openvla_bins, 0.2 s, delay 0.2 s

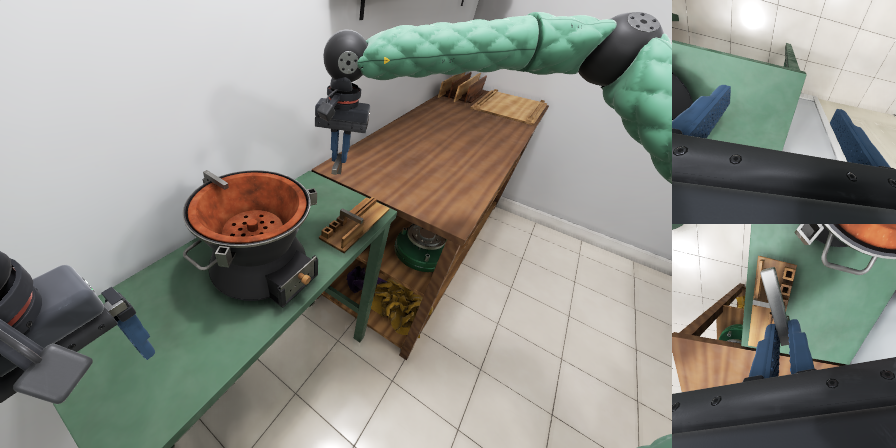R 8 -160 707, -6 75 66, -98 -17 11, 12. L -238 157 276, -5 75 66, -60 50 -62, 110. Base. Camera 595, 6 -75 -66

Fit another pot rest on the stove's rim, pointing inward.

121 129 118 127 150 146 0 128 128 128 128 128 128 255 128 128 128
